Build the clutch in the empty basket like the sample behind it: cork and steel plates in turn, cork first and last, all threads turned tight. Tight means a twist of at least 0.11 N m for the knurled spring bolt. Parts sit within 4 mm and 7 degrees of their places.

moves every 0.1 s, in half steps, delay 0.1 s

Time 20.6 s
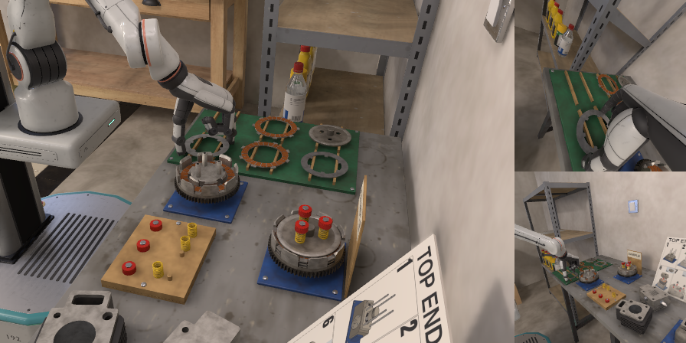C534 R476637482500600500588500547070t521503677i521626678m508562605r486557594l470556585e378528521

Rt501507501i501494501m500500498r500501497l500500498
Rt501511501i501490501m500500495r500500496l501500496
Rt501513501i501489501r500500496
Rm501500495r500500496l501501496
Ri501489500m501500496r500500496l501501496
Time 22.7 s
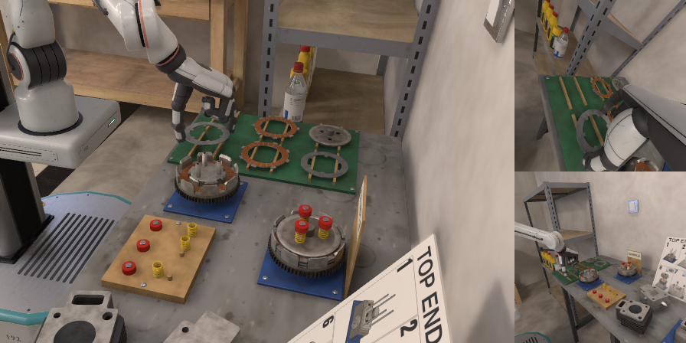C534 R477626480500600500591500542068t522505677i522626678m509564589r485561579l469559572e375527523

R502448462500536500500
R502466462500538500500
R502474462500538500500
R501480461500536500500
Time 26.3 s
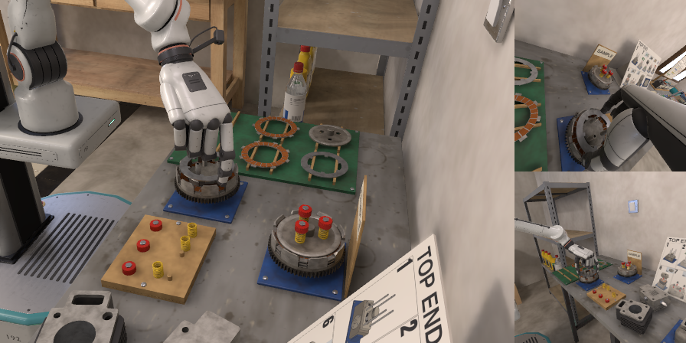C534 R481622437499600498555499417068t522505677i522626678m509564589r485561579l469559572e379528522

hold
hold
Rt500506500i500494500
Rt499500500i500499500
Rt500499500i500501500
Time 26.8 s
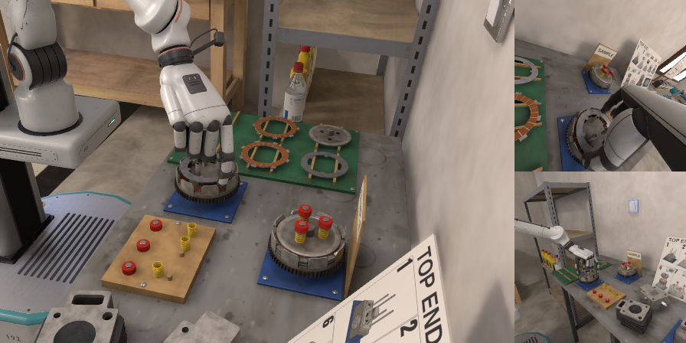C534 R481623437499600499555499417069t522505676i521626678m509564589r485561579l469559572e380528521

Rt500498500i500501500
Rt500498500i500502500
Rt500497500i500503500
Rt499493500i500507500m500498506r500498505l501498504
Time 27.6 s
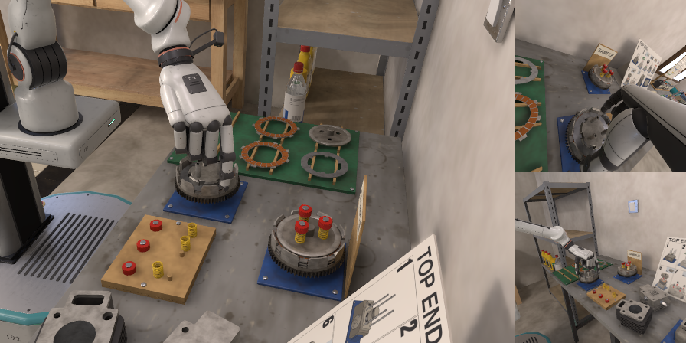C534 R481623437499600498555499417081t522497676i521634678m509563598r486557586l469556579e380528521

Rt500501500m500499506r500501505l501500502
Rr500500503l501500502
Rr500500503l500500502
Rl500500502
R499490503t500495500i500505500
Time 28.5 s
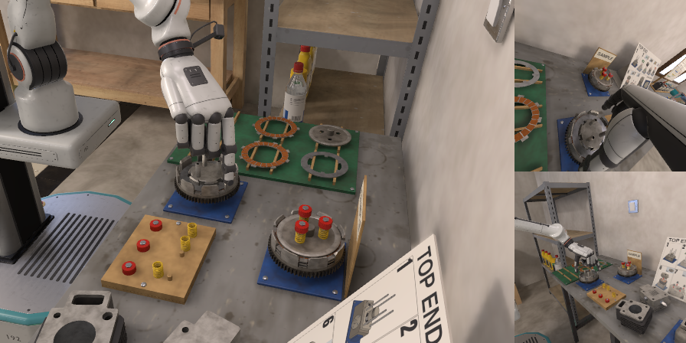C534 R482618438499600498558499418092t522490676i521644678m509562605r486557594l470555584e379528522

R527468533502466499500
R528482535502464499500
R528490535502464499500
R529496537502462499500
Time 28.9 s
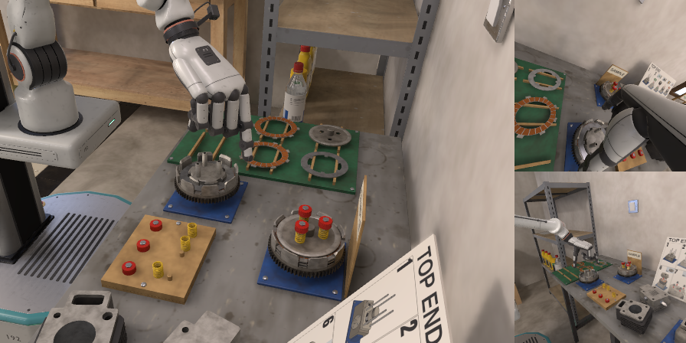C534 R487611445499600498576499435093t522489676i521644678m509562605r486557594l470555585e377527523

R529500537502462499500
R529502537501462497500
R527502538503464496500
R527502538504464498500
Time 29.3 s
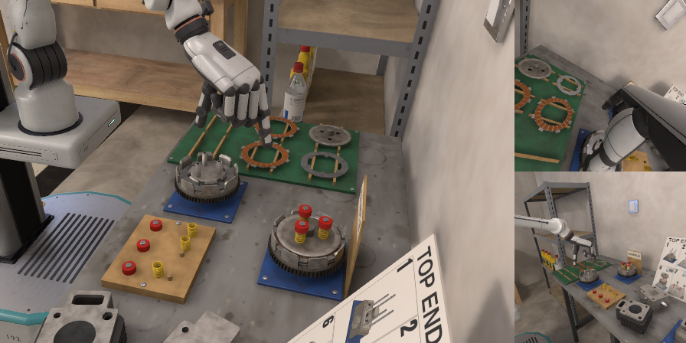C534 R494611453500600498591500458093t522489676i521644678m509562605r486557594l470555585e379528522

R529504537502462499500
R529504537502462499500
R529506537502464499500
R529508537502462499500
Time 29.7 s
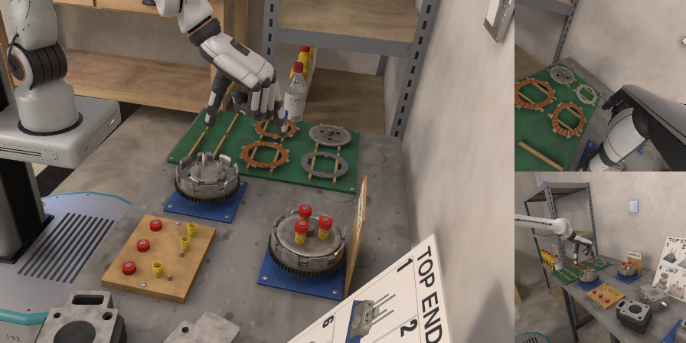C534 R500612461500600498599500485093t522489676i521644678m509562605r486557594l470555585e383529520

R528516539503462501500
R527526538504464500500
R529538537504464498500
R524552532502468499500
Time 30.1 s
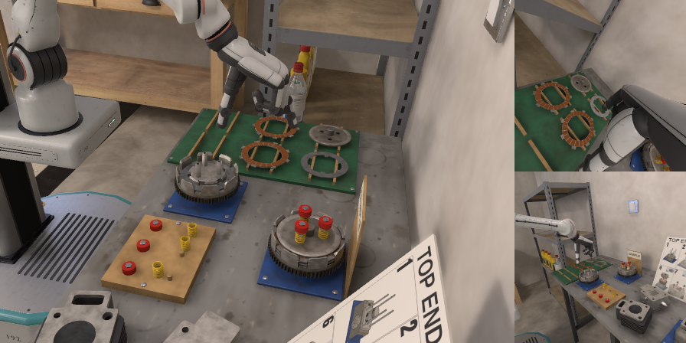C534 R506615469500600499599500513093t522489676i521644678m509562605r486557594l470555585e390532516

R518562524502476499500
R509558516502486499500
R501542506
R498520501
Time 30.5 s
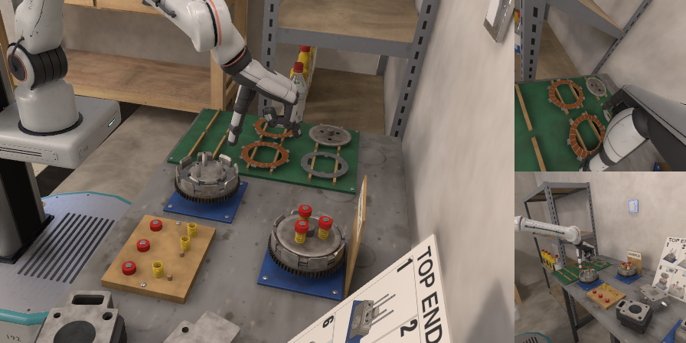C534 R511627475500600500595500532093t522489676i521644678m509562605r486557594l470555585e397536512

R497510499500500500500
R498504501
hold
hold
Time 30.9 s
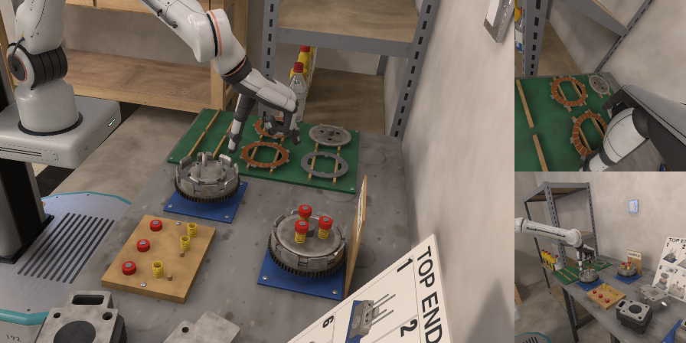C534 R511630475500600500595500532093t522489676i521644678m509562605r486557594l470555585e398536512

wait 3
R500508500
R500520500
R498526501
R497522499
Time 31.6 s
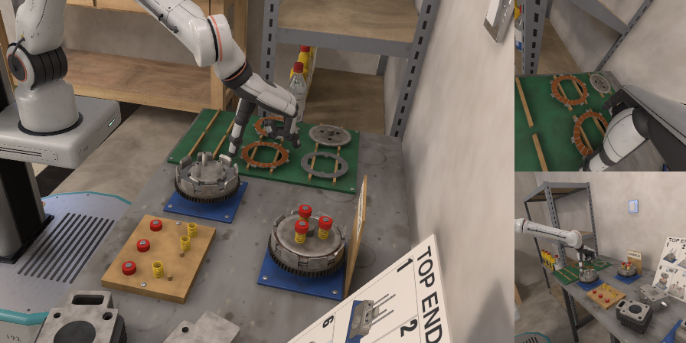C534 R511633475500600500595500532093t522489676i521644678m509562605r486557594l470555585e398537511

R497518499
R498516501
R498508501
hold
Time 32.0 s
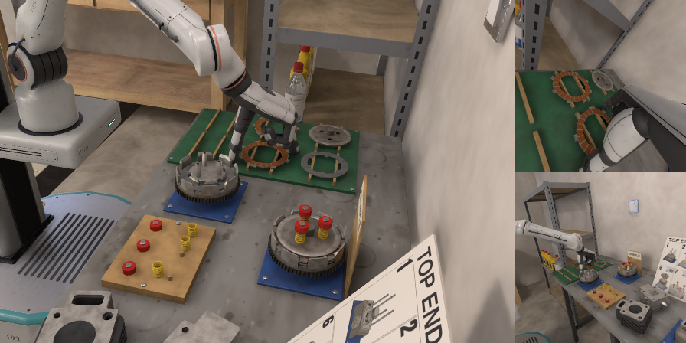C534 R511637475500600500595500532093t522489676i521644678m509562605r486557594l470555585e399538511

hold
Rt500504500i500498500
Rt500506500i500496500
Rt500506500i500494500
Rt500506500i500494500
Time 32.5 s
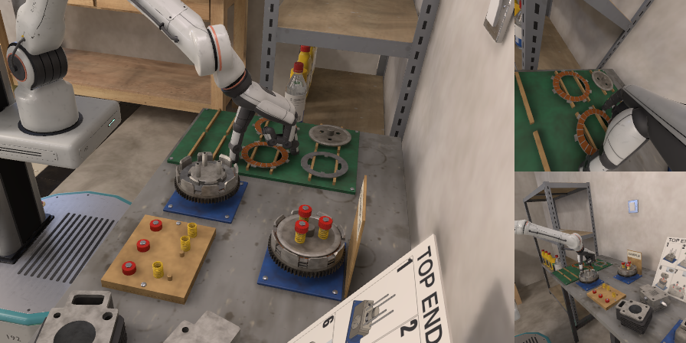C534 R511637475500600500595500532089t522491676i521642678m509562605r486557594l470555585e399538511

Rt500508500i500494500
Rt500508501i500493501
Rt500505501i500493501
Rt500508501m500500499r500500499
Rt500513502i500489502m500500496r500500496l500501497
Rt500517502i501485502m500499495l501501496
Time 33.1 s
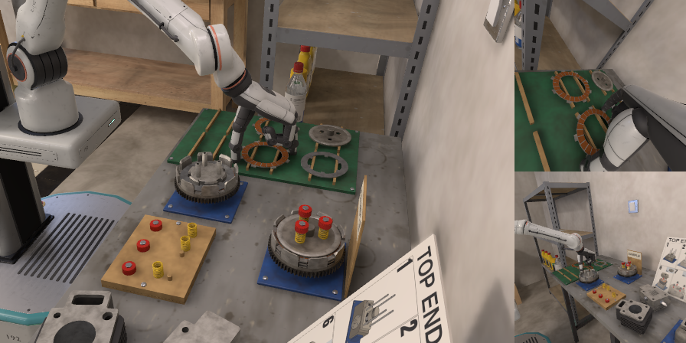C534 R511637475500600500595500532081t521496676i521636678m509562605r486557593l470555584e399538511

Rm500500495r500500496
Rm500500495r500500496l501501496
Rm500500496r500500496
Rm500500496r500501496l501501497
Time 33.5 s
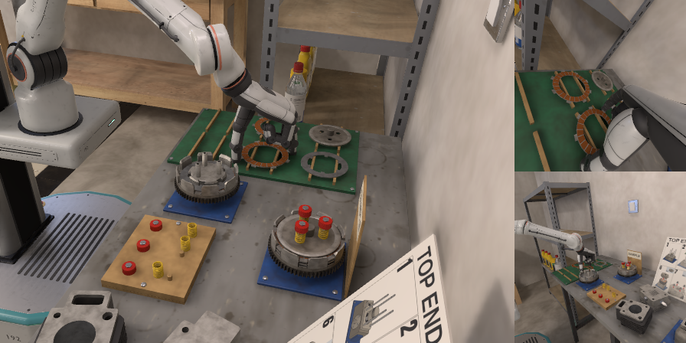C534 R511637475500600500595500532080t521497677i521635678m509562598r486557588l470557579e399538511

Rm500500496r500501496l500501497
Rm500500496r500501496l500501497
Rm500500496r499501496l500501497
hold
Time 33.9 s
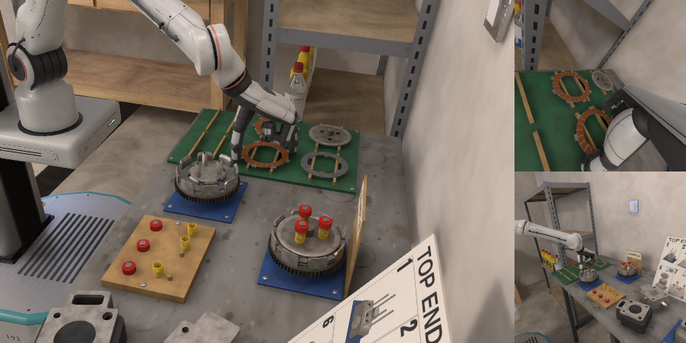C534 R511637475500600500595500532080t521497677i521635678m509562593r486558583l470558575e399538511

Rm500502497r499502498l500501498
hold
R498500501
R498498501r500502499l500500499
R498494501
R498488501
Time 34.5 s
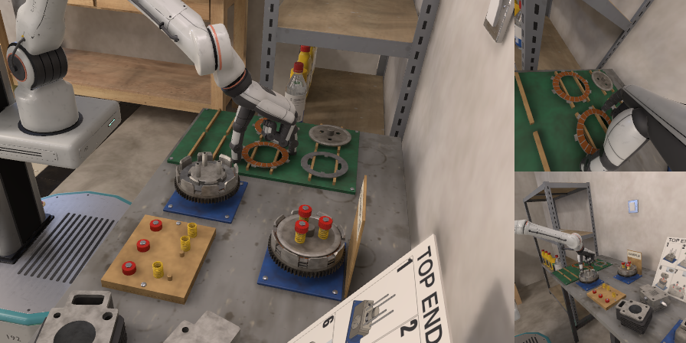C534 R511637475500600500595500532081t521497677i521635678m509564589r486560580l469559573e399538511

R497480499
R497468499
R495452496502502499500
R488430486502506499500
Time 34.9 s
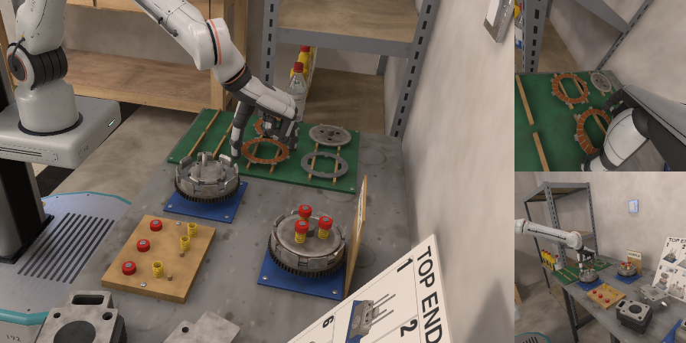C534 R511633475500600500595500532081t521498677i521635678m509564589r486561580l469559572e398537511

R476416472500512500500
R459422454500520500500
R446434438500526500500
R438450427500530500500
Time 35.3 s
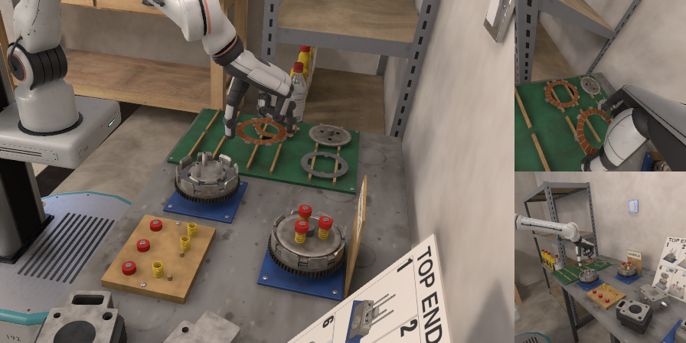C534 R506618469501600500597499524081t521498677i521635678m509564589r486561580l469559572e392533514

R435464422499532503500
R433474418499534503500
R435480422498534501500t502515501
R438500429498530501500
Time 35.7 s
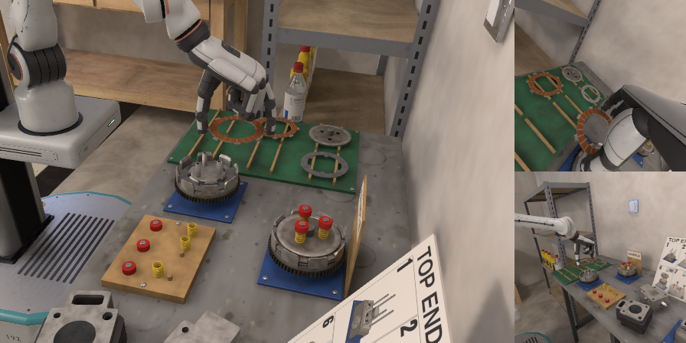C534 R493609452501600500600499500081t521498677i521635678m509564589r486561580l469559572e384530515

R447526440499524503500
R465548460499518503500
R480556479498510501500
R492546493
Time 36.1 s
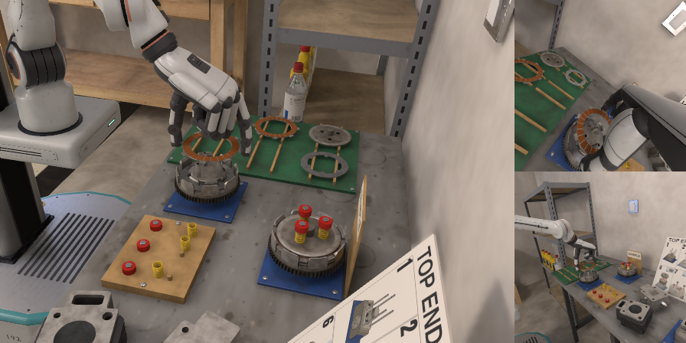C534 R483612439501600501598499482081t522498676i521635678m509564589r486561580l469559572e380530514

R496528497
R498514501498500501500
R499508503
Rt499515501
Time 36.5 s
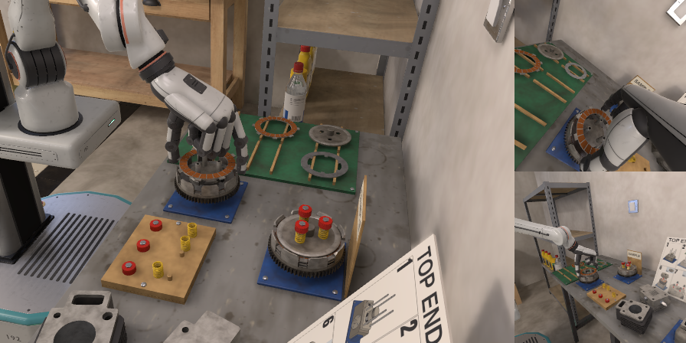C534 R481621437500600500598500479081t523498676i521635678m509564589r486561580l469559572e381530513

hold
hold
hold
hold
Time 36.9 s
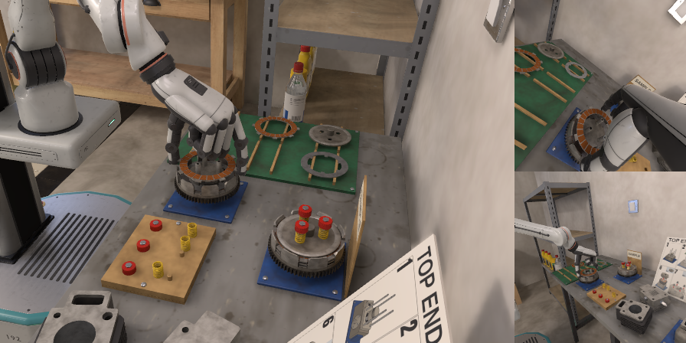C534 R481621437500600500598500479081t522498676i521635678m509564589r486561580l469559572e381530513

R498498501497500499500
R497500504
R498500505496500500500
R497500504
R498504501
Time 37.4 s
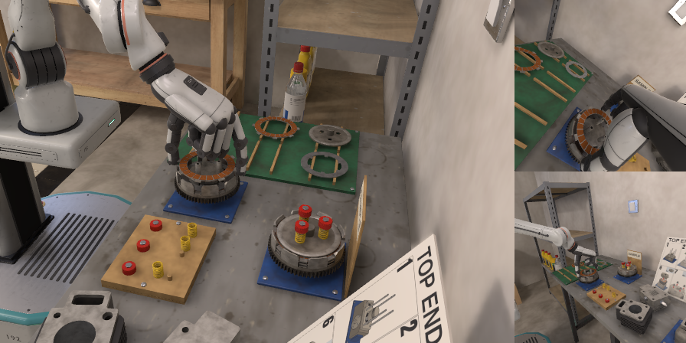C534 R481622438500600498598499479081t521498676i521635678m509564589r486561580l469559572e380530514

R498512501
R499516503
R499516503
R498516501
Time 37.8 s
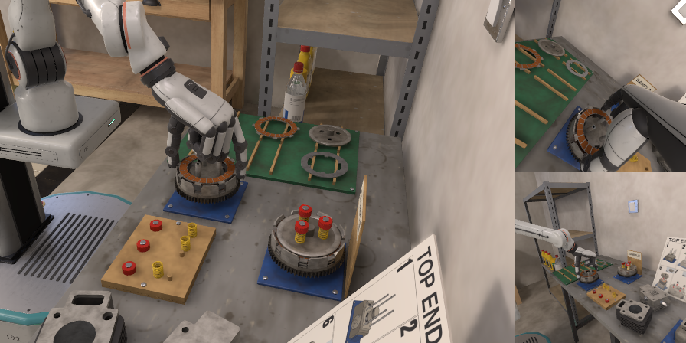C534 R481624438500600497598499479081t521498676i521635678m509564589r486561580l469559572e381530514

R498514501
R498506501500502500500
hold
R498498501
